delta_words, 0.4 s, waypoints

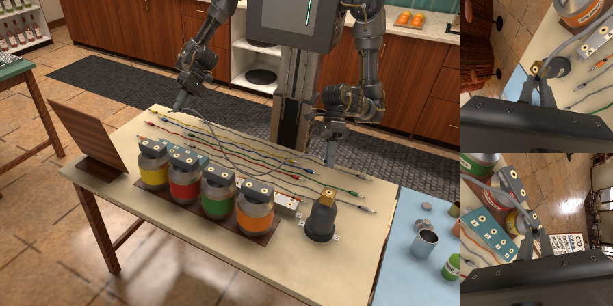R -184 635 1038, -46 64 -61, -48 -76 -43, 14. L 312 675 785, -12 74 -66, 4 67 74, 14. Base. Camera 935, 0 63 77, 100 0 0

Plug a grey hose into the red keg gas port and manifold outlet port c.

R right 29 down 21 near 82 tipnear 13 cw 5 tipright 18 close 14 L left 122 down 69 away 52 tipaway 10 ccw 2 tipleft 24 close 14 B500500500
